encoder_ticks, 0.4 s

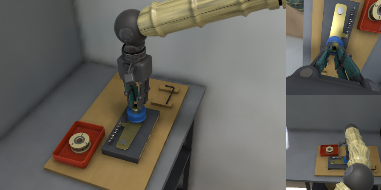R joints 123 -3 54 76 -45 -69 99, 775 205 112, -1 0 -100, 66 76 -1, 19. Torso joints 482. Camera 142 322 660, 75 -16 -64, -24 -97 -5
3450,2019,2660,2913,1535,1265,3179,19,482

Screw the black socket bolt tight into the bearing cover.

3389,2042,2754,2897,1429,1207,2638,19,482
